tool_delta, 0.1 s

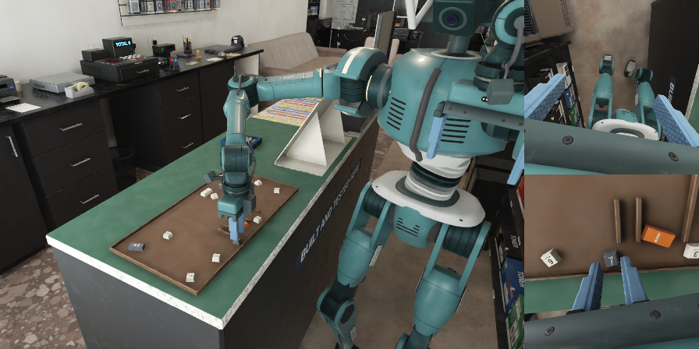R -52 548 705, 0 100 1, 37 -1 93, 24. L 339 238 495, 0 100 0, -72 0 70, 110. Base. Camera 1440, 1 48 88, 100 -2 0

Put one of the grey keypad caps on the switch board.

R500499503501500500500 L499500500 B500500500
